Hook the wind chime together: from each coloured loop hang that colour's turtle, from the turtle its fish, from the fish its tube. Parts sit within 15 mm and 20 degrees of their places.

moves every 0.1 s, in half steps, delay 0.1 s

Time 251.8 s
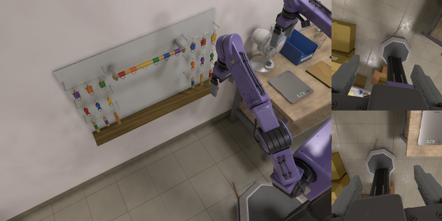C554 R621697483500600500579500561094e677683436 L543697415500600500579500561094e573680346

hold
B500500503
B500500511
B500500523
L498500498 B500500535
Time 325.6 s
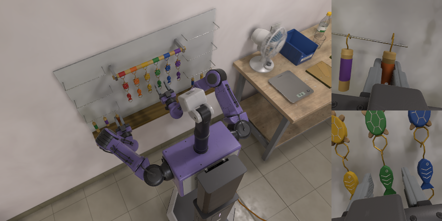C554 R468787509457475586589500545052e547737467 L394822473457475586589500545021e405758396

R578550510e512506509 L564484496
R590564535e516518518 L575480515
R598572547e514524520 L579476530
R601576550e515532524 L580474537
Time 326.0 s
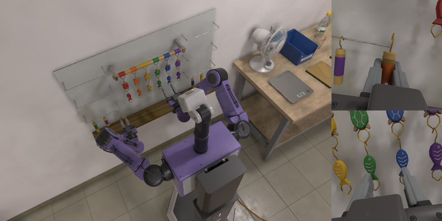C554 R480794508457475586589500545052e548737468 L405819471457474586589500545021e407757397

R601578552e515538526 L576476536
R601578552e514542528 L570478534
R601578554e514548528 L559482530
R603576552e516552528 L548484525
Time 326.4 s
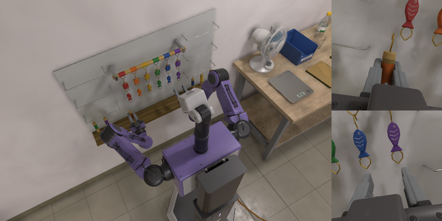C554 R498808517456474586589500545052e551743472 L418815477456474586589500545021e412756402

R601576552e518558529 L535488516
R598574549e520558527 L524492512
R588568545e521560525
R575558538e522550519 L505498503
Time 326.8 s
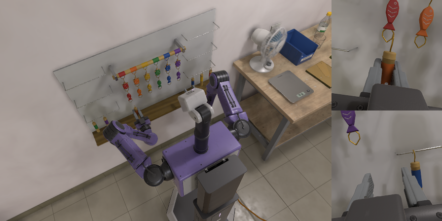C554 R516821526456474586589500545052e554752477 L425813481456474586589500545021e415756405

R557542529
R539528519
R521514509
hold
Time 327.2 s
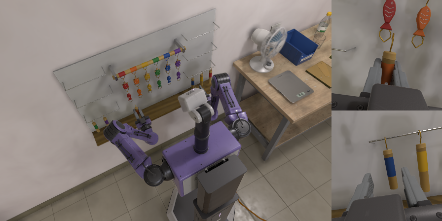C554 R527830532457474586589500545052e557760480 L426812481457474586589500545021e415756405

R502502500
hold
hold
R496496509 L509500504
R489490520 L522500511
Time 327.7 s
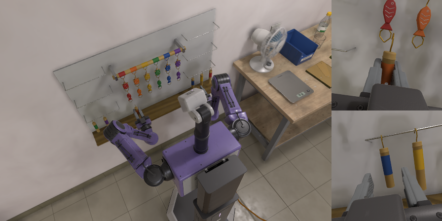C554 R528831532457475587589500545052e557761480 L426812481457474586589500545021e415756405

R481482537 L542500524
R474478550 L553500537
R471478557 L553500547
R473480557 L541502553
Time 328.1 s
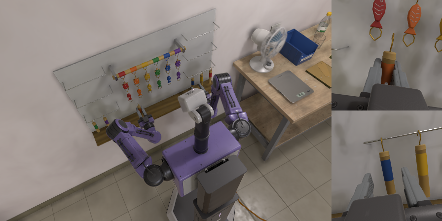C554 R526828538457474587589500545052e559759480 L431812485457474586589500545021e419757409

R477486548 L519500550
R482490535500500500477 L498500545
R490494518 L485500538
R494496507500500500469 L482500533
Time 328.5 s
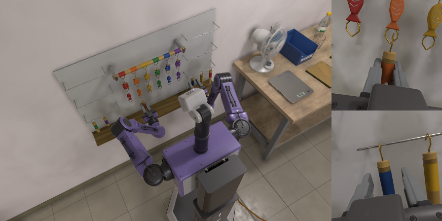C554 R521825547457474586589500545047e560759481 L436812494456474586589500545021e422760412

L486506526
L492512517
L496518507
L500520502
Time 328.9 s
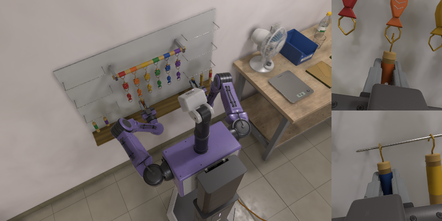C554 R521825548457474586589500545021e560759481 L434813499457474586589500545021e421763413

R500494498
R501488496 L500506500500500500530
R504482491
R508482483 L500502498
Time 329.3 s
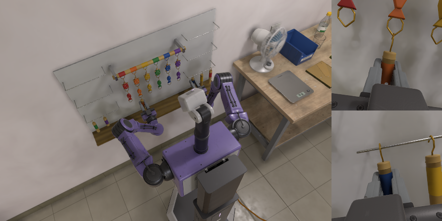C554 R521824548457474587589500545021e560758480 L434816499457474586589500545030e422764413

R514486474 L505500489e495500497
R519494463 L512500476
R521496452e503486497 L518500459
R519496443 L521502445
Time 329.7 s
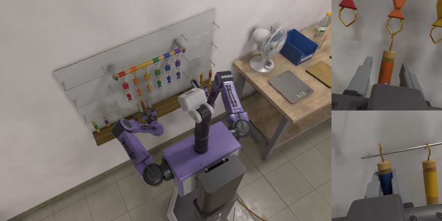C554 R523822544457475587589500545021e560755480 L434816497457474586589500545051e422764413

R507492442 L504504437
R491488442 L480506436
R465484447 L442512438
R444480448 L413516441e455490463
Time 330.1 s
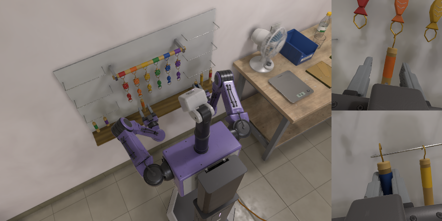C554 R525821534457475587590500545021e559752478 L436817487457474587590500545051e422761412

R429476453 L392520443
R422474455 L384522443
R425476460 L382522442
R432478466 L382522442
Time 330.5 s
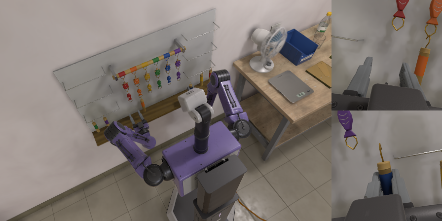C554 R514817525457474587590500544021e554749476 L419820477457474586589500545051e414759405

R443480473 L382522442
R452484477e487494493 L384522443e458502449
R465488482 L382522442
R476494486 L384522443
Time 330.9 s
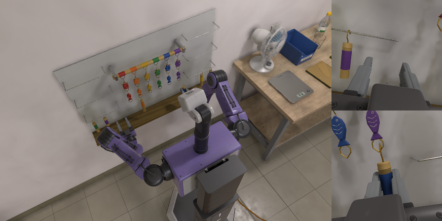C554 R503813520457474587590500544021e549747474 L398824467457474586590500545051e406759397

R487496493 L384522443
L388522444
L401520451
L415516458
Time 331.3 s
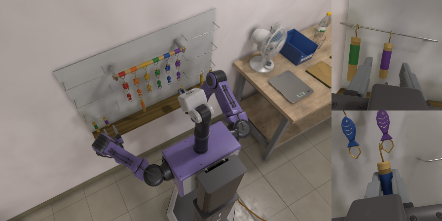C554 R499812518457474586589500545021e548746473 L377828457457474586590500544051e401761390

L437510469
L456506478
L478504489
hold
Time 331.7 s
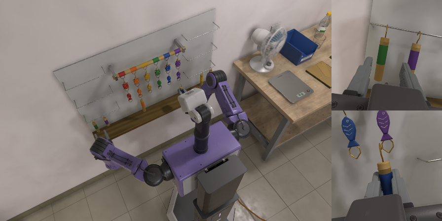C554 R499812518457474586589500545021e548746473 L365830450457474586590500545051e399763387

hold
hold
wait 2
R491500496 L496494509
R477500491 L489490520
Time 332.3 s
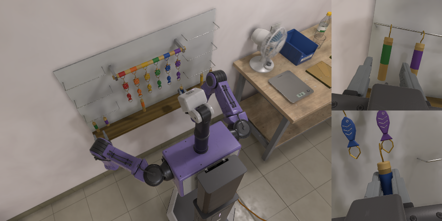C554 R499812518457474586589500545021e548746473 L364831450457474586589500545051e398763386

R455500482 L481482537
R439500478 L474478550
R432500484 L471476557
R434500499 L471480555
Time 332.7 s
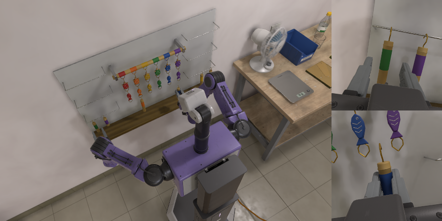C554 R493812516457474587590500544021e545748473 L361828455457474586589500545051e399762388

R449500515 L477486546
R465500527 L484490535498500500478
R476500533e515516514 L491494521
R482502535 L496496509500500500483
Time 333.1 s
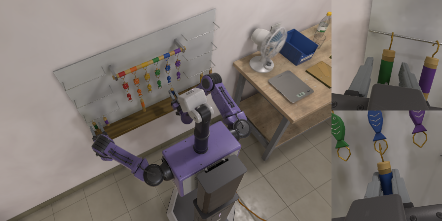C554 R483813517457474587590500544021e542751473 L356825464457474586589500545033e401763390

R488506526
R492514517
R496518507
R497518503 L500498498
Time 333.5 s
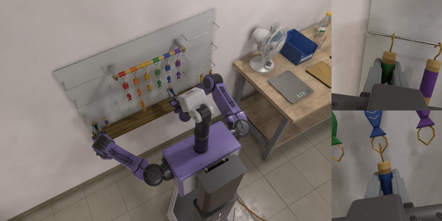C554 R481814522457474587590500545021e544754475 L356825465457474586589500545021e401763391

R500514500 L503490497
R500506500500500500530 L504482493
L511480478e496472481
R503500497 L519484463e493474476
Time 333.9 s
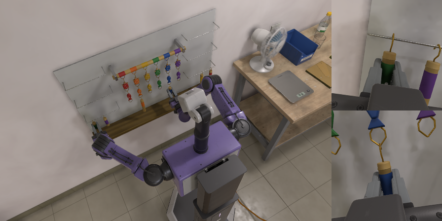C554 R480816523457474586589500545032e543756475 L356824465457474586589500545021e401761390

R504500491 L533492446e492474472
R508498481 L546494441500500500500
R515500469 L568494456
R526500457 L586492483
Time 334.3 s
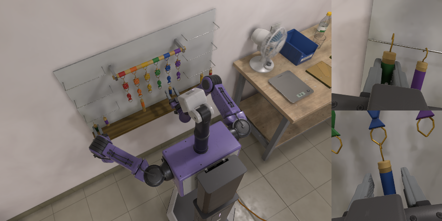C554 R481816521457474586589500545051e543756475 L361822457456475586589500545021e400756386

R536502457 L605490518
R544504467 L615488543
R558510489 L620488556
R572516510e517498508 L623488561
